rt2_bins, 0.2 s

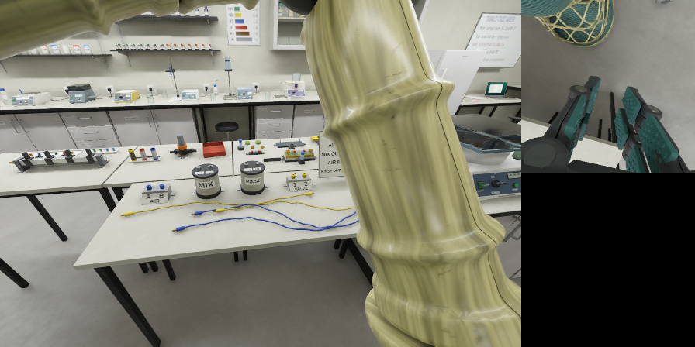R 308 273 340, 0 0 -100, 16 99 0, 31. Base. Head -20 32. Camera 133 -31 600, 80 -30 -53, -35 -94 0

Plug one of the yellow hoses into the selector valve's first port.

0 149 91 118 127 128 110 183 128 128 128 128 128
